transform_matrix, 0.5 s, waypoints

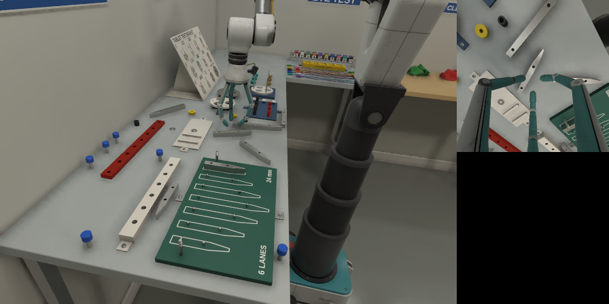R 388 -101 65, 0 0 -100, -38 93 1, 38, tips 0 -25 200, 22 13 199, -22 13 200. Base. Camera 251 732 473, 14 -83 -54, -98 -21 7
matrix: -0.925 -0.379 -0.002 0.388 -0.379 0.925 0.005 -0.101 0.000 0.005 -1.000 0.065; gripper: 0.038; thumb: 0.000 -0.025 0.200; index: 0.022 0.013 0.199; middle: -0.022 0.013 0.200
base: 0.000 0.000 0.000

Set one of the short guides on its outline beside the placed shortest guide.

matrix: -0.919 -0.395 0.004 0.390 -0.395 0.919 0.000 -0.109 -0.003 -0.002 -1.000 0.018; thumb: 0.000 -0.026 0.199
